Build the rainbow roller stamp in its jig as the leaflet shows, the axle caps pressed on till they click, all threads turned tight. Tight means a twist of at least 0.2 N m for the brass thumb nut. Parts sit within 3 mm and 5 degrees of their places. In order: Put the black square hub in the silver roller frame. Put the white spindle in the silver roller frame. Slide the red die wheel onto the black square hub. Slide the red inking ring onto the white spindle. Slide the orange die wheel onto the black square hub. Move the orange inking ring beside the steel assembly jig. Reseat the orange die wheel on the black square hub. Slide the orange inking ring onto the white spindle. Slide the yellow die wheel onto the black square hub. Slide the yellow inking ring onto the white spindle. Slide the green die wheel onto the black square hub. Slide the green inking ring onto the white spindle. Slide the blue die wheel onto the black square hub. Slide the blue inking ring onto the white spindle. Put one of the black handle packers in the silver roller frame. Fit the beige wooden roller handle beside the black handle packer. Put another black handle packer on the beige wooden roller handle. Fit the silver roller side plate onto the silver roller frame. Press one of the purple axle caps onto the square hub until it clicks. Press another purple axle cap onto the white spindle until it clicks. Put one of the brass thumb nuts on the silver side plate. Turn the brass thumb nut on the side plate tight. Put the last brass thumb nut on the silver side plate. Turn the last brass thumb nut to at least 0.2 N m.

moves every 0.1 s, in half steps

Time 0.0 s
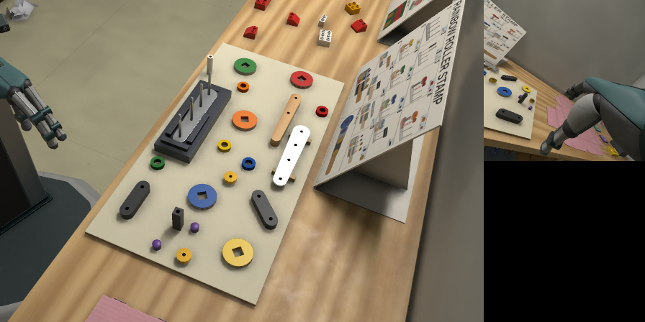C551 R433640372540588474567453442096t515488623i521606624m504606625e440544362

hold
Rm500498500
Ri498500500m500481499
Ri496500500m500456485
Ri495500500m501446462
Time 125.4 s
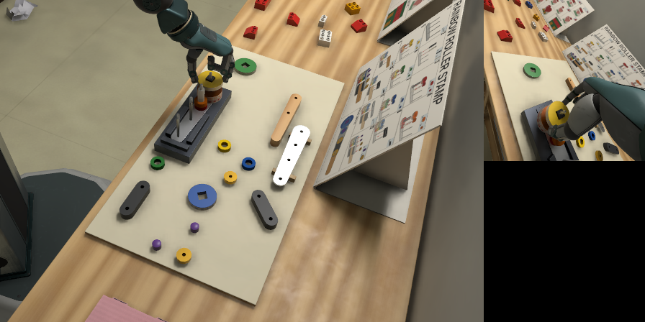C551 R497668443501600497599500513034t515512624i515577625m506544563e478528438

R498522499497498501500t500503500i500497500
R500516500498498499500t500499500i500501500
Rt500497500i501503500
Rt500495500i501505500
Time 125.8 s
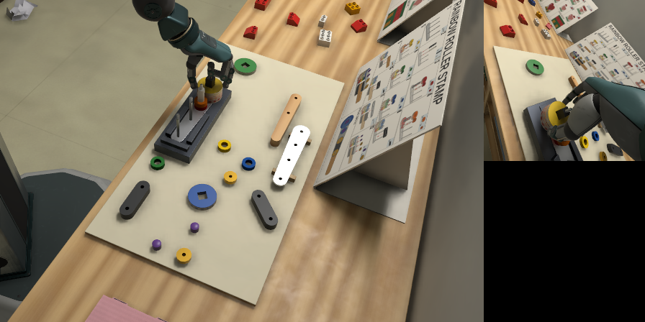C551 R497672442500600495599500515036t515510624i515580625m506544563e478531438

Rt500493500i500508500m500499505
Rt500497500m500499507
Rm500499507
Rt500501500i500501500m500500506
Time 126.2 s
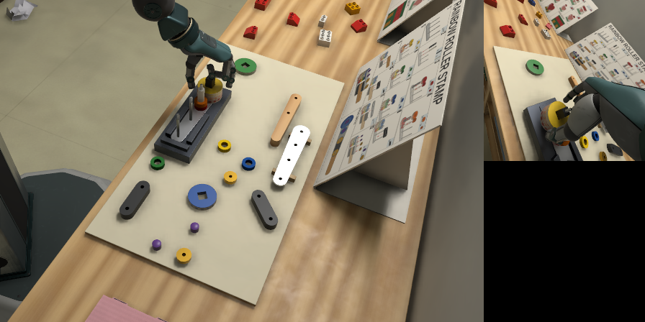C551 R497672442500600495599500515044t515506624i515587625m506543570e478531438

Rm500500503
Rm500500503
Rm500501503
R500494496
R501482492500502500500
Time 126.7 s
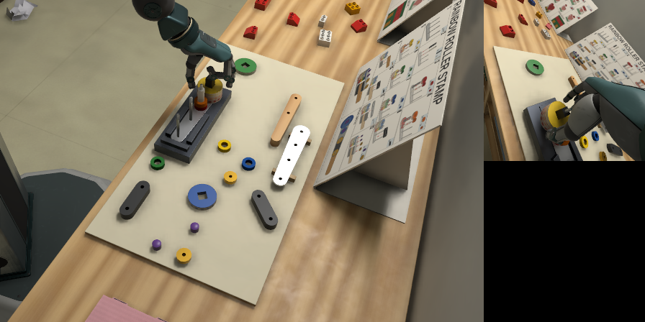C551 R497671442500600495599500515044t515506624i515587625m506544575e478531437

R500460494m500500499
R501440496
R501430498
R501432492500502500500t500505500i500494500
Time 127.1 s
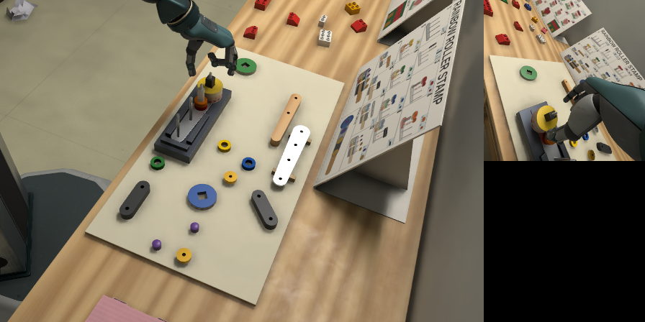C551 R497660441501600495599500514044t515506624i515587625m506544574e476519437

R506456474502508501500t500511500i500488500
R514488456502514501500t500511500
R520522435502522501500t500503500i500497500
R525546417502526501500t500501500i500498500
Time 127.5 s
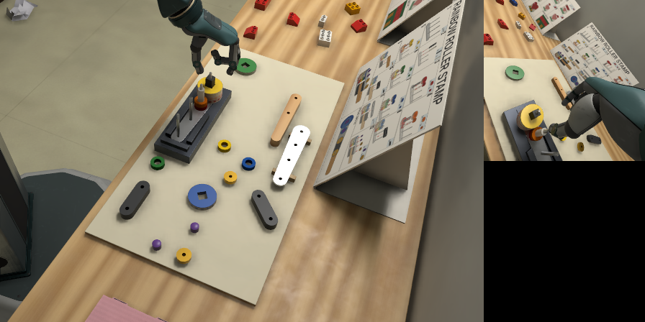C551 R500656433500600497600500504029t515516625i515577626m506544574e475515430

R525558406502528501500t500498500i500499500
R525558406503528499500t500503499i500495499m500500499
R521554416503526499500t500503500i500499500m499500500
R518548429503520499500t500504500i500497500m500500499
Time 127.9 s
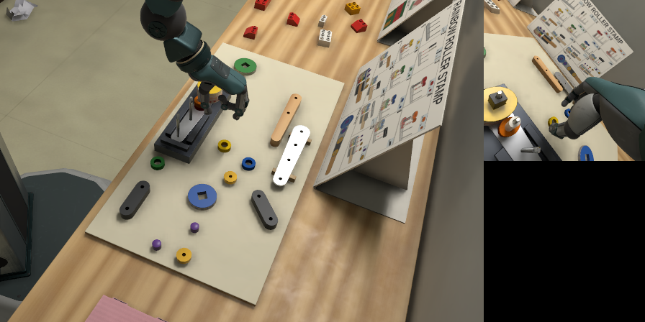C551 R505669415499600499599501484026t515517624i515574625m506544574e477528416

R510540454501512498500t500501500i500502500m500500501
R503532477
R499518491500502500500
hold
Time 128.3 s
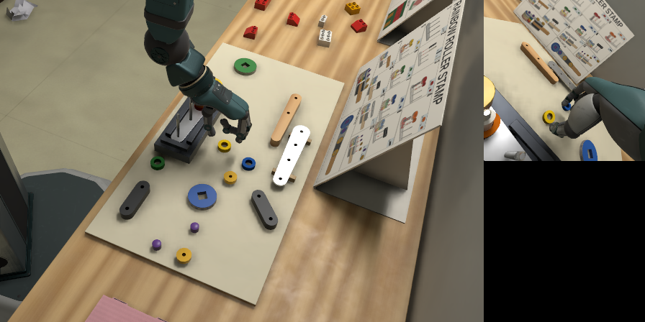C551 R506675409500600500598500478026t515519624i515575625m506544575e477534411

hold
hold
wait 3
R502506501
R501516503500498500500
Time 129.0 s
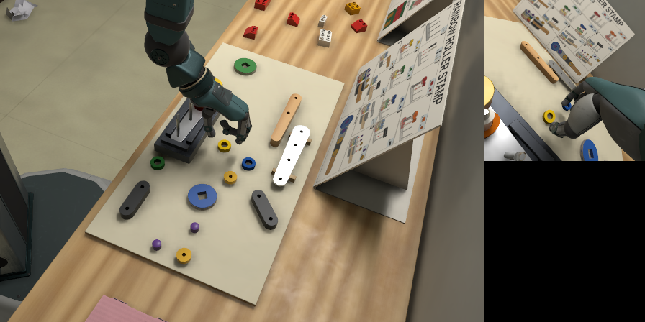C551 R507676409499600500598501478026t515518624i515576625m506544575e477535411

R500528504
R501532507t500505500i500496500
R500528506500498500500
R500520504i500496500
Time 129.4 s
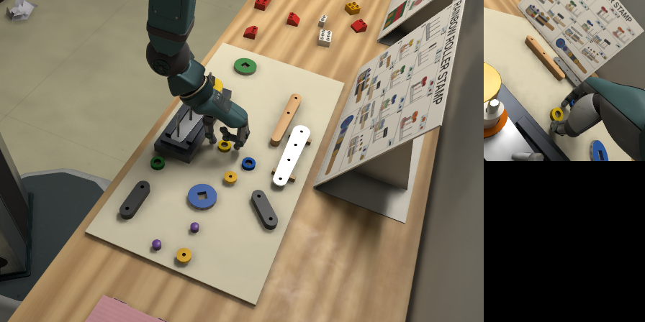C551 R507682410499600500598501479021t515522624i516572625m506544575e478541412

R501510503t500504500i500496500
R500504500
Rt500503500i500496500
Rt499504500i499496500
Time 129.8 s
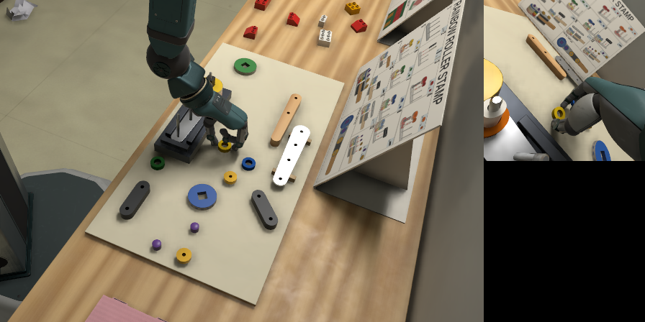C551 R507683410499600500598501479015t516526624i516568625m506544575e478542412

hold
Rt500504500i500496500
Rt501502499i501497499m500500499
Rt501506498i501493498m500500497
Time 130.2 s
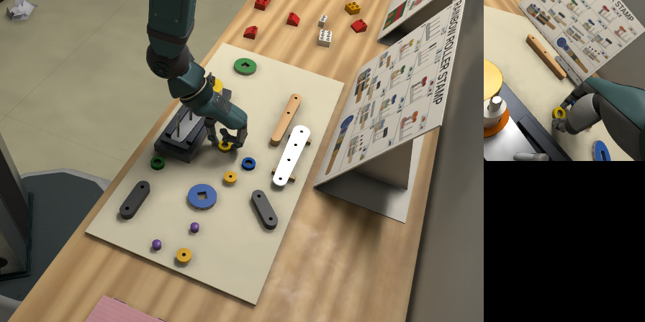C551 R507683410499600500598501479013t515527624i515567625m506544574e478542412

Rt501507498
Rm500500497
Ri501494499m500500497
R500496500m500500497
R500486500m500500497
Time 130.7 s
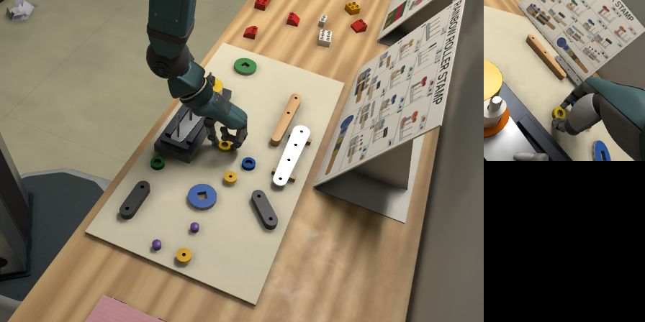C551 R507683410499600500598501479012t515528624i516566625m506544570e478542412

R500472500
R499448504m500500497
R493430512500498500500
R478428534500492500500m500500497
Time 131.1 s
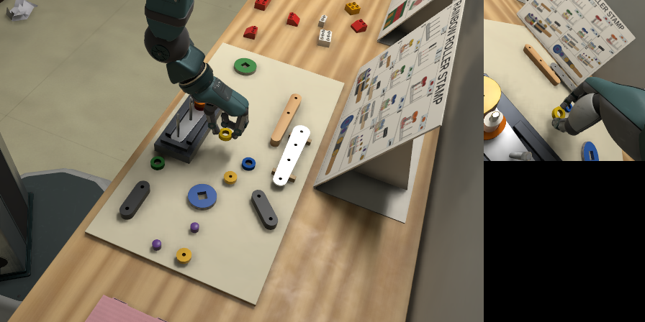C551 R506673411500600500598500480012t515528624i516566625m506544566e477532413

R463434554500488500500
R454440570500484500500m500501497
R451450573500482500500
R457462564500484500500
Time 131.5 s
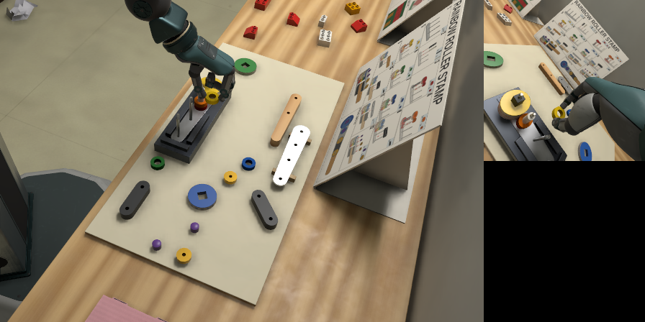C551 R497660424500600499600500491013t515528624i516566625m506545563e475519422

R466478551502486501500
R480498533
R493512517502496501500
hold
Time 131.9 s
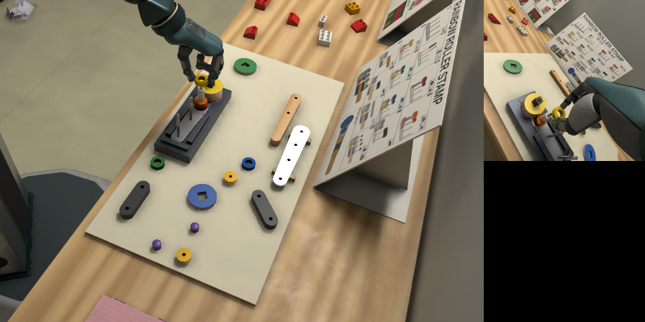C551 R492658431500600500600500497013t515528624i516566625m506545563e475518428

R499504504
hold
hold
hold
hold
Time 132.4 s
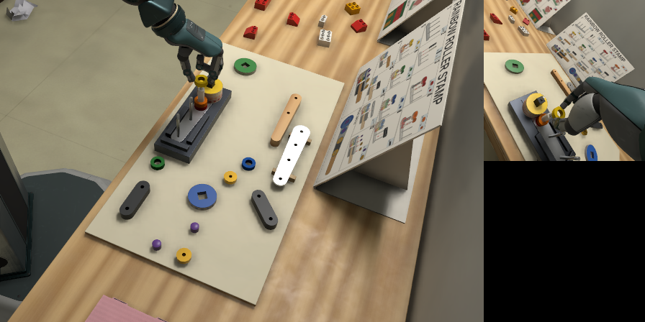C551 R492659431500600500600500497013t515528624i516566625m506545563e476519428

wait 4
R499504502500498500500
R500506504
R501506507500498500500
R500506506
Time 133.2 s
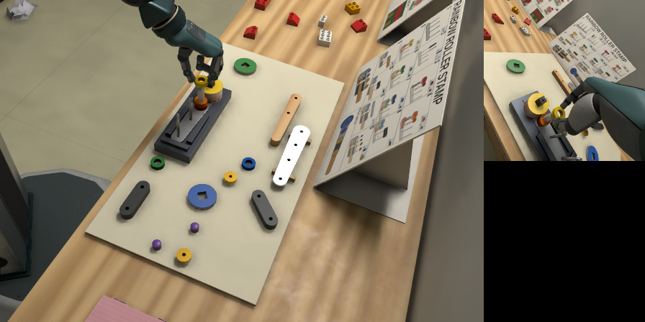C551 R492660432500600500600500498013t515528624i516566625m506545563e476520429

R499508504
R499510502
R500510500
R500510500
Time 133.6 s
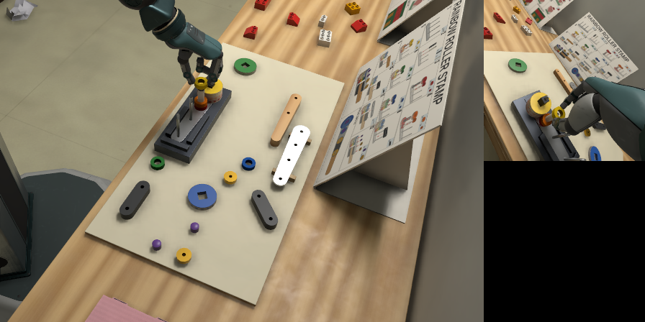C551 R492662433500600500600500499013t515528624i516566625m506545563e477522429

R500510500
R500510500
R502510501
R500510500
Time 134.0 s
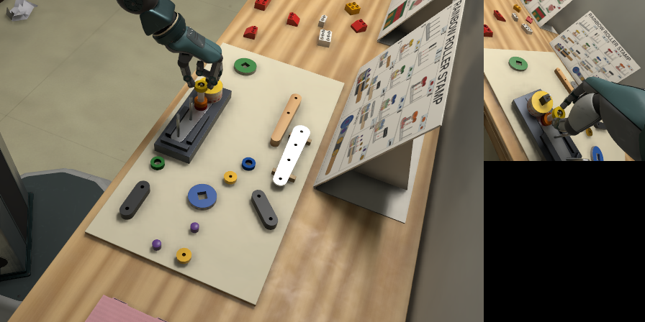C551 R492664433500600500600500499013t515528624i516566625m506545563e477524429

R500510500
R500508500
hold
hold
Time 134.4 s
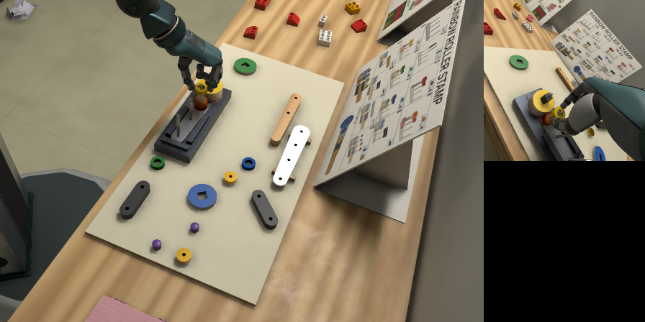C551 R492665433500600500600500499013t515528624i516566625m506545563e478526429

R500502500
R500508500
R500514500
R500522500
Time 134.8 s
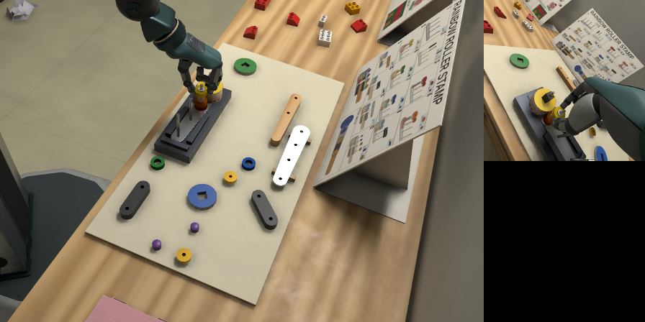C551 R492668433500600500600500499013t515528624i516566625m506545563e478527429

R500524500t501505499i500495499
R500522500t500502500i500498500
R500514500t500499500i500501500
R498508499t500497500i500503500
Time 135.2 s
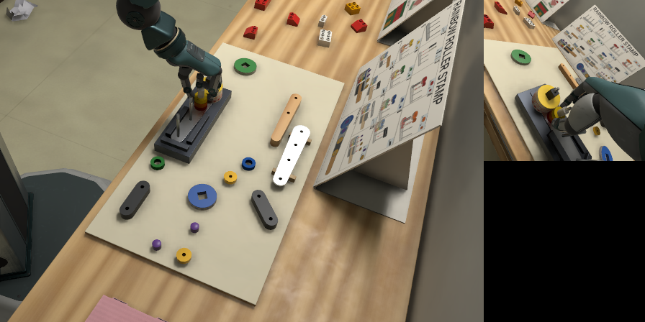C551 R492672433500600500600500499015t515527624i515567625m506545563e479532429

Rt500495500i500505500
Rt500495500i500505500m500499505
Rt500496500m500499506
Rm500500506
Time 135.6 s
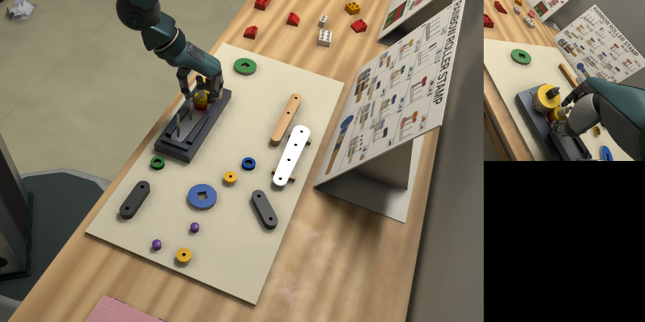C551 R492672433500600500600500499022t515521624i515573625m506544568e479532429

Rm500500506
Rm500500505
Rm500499504
R500498500m500500502
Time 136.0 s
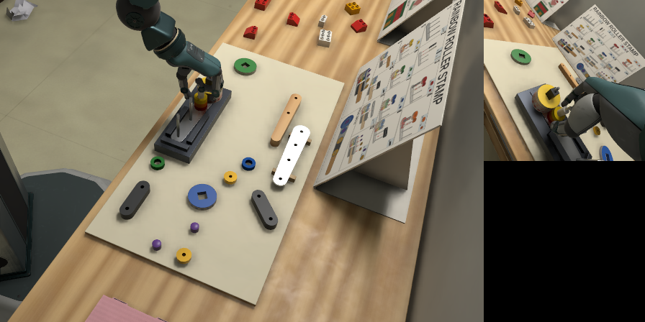C551 R492672433500600500600500499022t515521624i515573625m506543573e479532429

R500488500
R500474500
R501456503
R504444506t500494500i500506500
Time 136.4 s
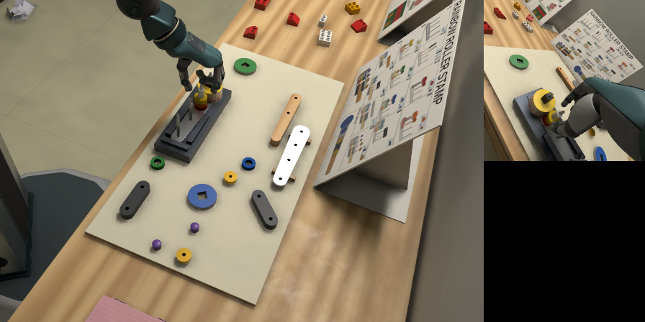C551 R492665433500600500600500499023t515521624i515573625m506544574e478527429

R514454523504500500500t500483500i500516500
R528476544509502499500
R544498563514502502500t500490500
R551514577517504500500
